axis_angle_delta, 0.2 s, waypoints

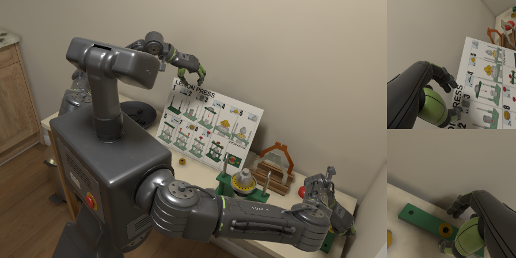R 616 -424 38, 20 5 -98, 22 -98 0, 48, tips 15 15 124, 23 78 125, 6 79 125, -10 40 66, -22 39 60. L 522 238 334, 31 2 -95, -73 64 -23, 34, tips 14 -22 124, 24 -71 125, 6 -71 125, -10 -40 66, -22 -39 60. Base. Camera -259 -548 977, 56 55 -62, 73 -68 7

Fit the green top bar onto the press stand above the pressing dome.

right position: -0.1 0.0 -0.9; gripper: 4.0; thumb: 0.1 0.9 -0.1; index: 0.0 -0.4 0.0; middle: 0.0 -0.4 0.0; ring: 0.0 0.0 -0.1; little: 0.1 -0.1 0.0
left position: 0.0 0.0 0.1; gripper: 3.5; thumb: 0.0 0.1 0.0; index: 0.0 -0.1 0.0; middle: 0.0 0.1 0.0; ring: 0.0 0.0 0.0; little: 0.0 -0.1 -0.1
base: 0.0 0.0 0.0
